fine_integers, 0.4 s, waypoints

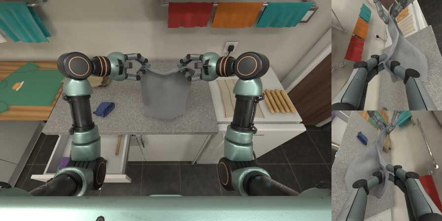R 569 -66 536, 54 69 -48, 66 0 75, 0, tips 0 -8 147, 12 6 148, -12 6 147. L 570 79 537, 54 -69 -47, -66 0 -75, 0, tips 0 6 147, 12 -7 148, -12 -8 147. Base. Head 0 56. Camera 125 0 911, 56 0 -83, 0 -100 0
56927,-6645,53618,15023,21793,15691,0,0,-761,14652,1152,633,14813,-1151,605,14696,56975,7922,53701,-15009,21786,-15782,0,0,577,14652,1151,-688,14758,-1152,-845,14710,0,0,0,-3,9798

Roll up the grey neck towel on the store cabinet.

60070,-6816,52104,15309,21657,15422,0,0,1201,13690,1152,-1038,14024,-1151,-754,14060,60084,7764,52251,-15190,21735,-15498,6,0,-1324,13631,1152,792,14071,-1151,573,14078,8,-2,0,-3,9795
